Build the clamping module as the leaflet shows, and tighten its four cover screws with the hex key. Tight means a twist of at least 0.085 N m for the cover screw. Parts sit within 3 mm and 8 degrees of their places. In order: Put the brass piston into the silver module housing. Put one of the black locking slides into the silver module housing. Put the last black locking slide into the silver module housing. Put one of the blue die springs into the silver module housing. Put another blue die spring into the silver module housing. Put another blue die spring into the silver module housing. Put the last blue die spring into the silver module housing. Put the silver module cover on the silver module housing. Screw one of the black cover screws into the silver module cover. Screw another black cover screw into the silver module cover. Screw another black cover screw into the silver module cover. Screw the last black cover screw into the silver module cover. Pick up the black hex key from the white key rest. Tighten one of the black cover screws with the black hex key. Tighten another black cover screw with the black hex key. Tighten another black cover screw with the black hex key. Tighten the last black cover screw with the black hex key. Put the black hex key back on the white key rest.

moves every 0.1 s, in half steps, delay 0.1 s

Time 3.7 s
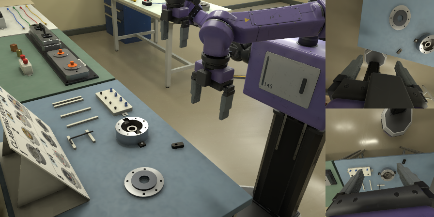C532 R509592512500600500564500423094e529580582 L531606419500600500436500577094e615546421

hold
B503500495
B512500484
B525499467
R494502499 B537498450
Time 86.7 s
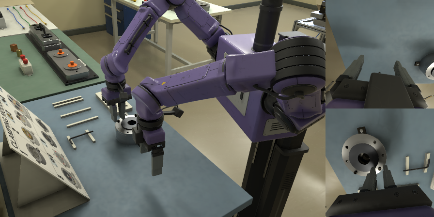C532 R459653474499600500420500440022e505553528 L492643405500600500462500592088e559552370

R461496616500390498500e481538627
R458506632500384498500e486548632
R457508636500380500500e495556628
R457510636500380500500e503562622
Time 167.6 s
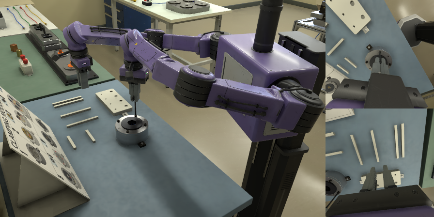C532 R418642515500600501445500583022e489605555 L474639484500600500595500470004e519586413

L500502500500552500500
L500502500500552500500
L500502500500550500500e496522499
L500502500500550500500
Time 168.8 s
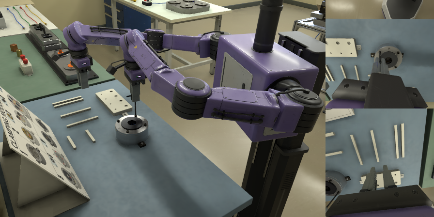C532 R418642515501600501445500583022e489605555 L474639484500600500540500408004e518595413

Re502496502 L502502500500556500500
L500502500500584500500e499536504
L500502500500616500500
Re500500498 L500502500500642500500e500552510
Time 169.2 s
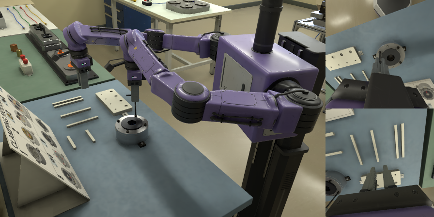C532 R418642515500600501445500583022e489604555 L474639484500600500504500400004e517598413

L500502500500652500500
L500502500502654500500e501534506
L500500500502646500500e500512502
L500494500502606500500
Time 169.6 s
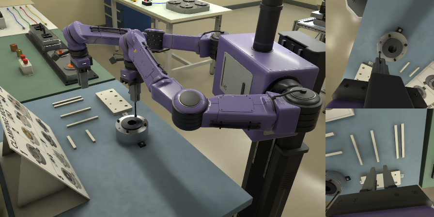C532 R418642515501600501445500583022e489604555 L474639484500600500437500422004e517605415

L500488500500550500500
L500486500500470500500
L502488500500406500500e500462490
L502496500500364500500e500454490
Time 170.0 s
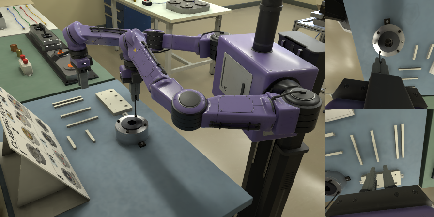C532 R418642515501600501445500583022e489605555 L474637484500600500407500463004e517604415

L502498500500350500500
L500500500500346500500e504448491
L500500500500346500500
L500500500502344500500e508448494
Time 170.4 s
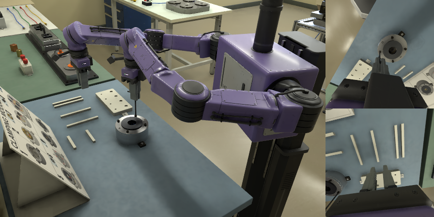C532 R418642515501600501445500583022e489605555 L474637484500600500462500408004e518595413

L500498500500350500500
L500498500500378500500e508462502
L500498500500410500500
L500500500500436500500
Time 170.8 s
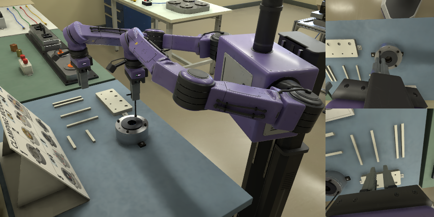C532 R418642515501600501445500583022e489605555 L474637484500600500544500410004e519587413

L500500500500446500500
L500500500500448500500
L502498500500444500500e503484503
L500498500500416500500
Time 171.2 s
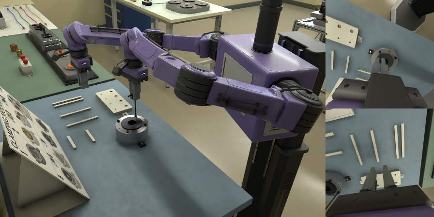C532 R418642515501600501445500583022e489605555 L474637484500600500573500432004e520584414

L500498500500384500500e510466509
L498500500500358500500
L500500500500348500500e514464511
L500500500500346500500
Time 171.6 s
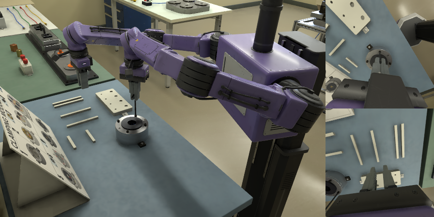C532 R418642515501600501445500583022e489605555 L474637484500600499598500483004e521578415

L500498500502346500500
L498498500500346500500e522456521
L498498498500346500500
L500500498500344500500e523462526
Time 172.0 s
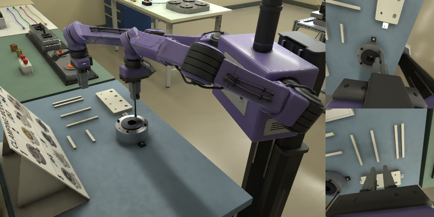C532 R418642515501600501445500583022e489605555 L474637484500600500576501565004e524571418

L500500498500344500500
L500498498502344500500
L500498498500346500500e526468529
L500498498500346500500e516480518
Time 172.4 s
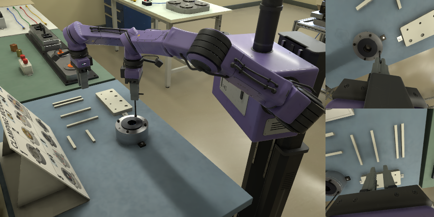C532 R418642515501600501445500583022e489605555 L474637484500600500497500600004e528565423

L500500500500354500500e506492508
L500500500500396500500e500500498
L500502500
L500508498
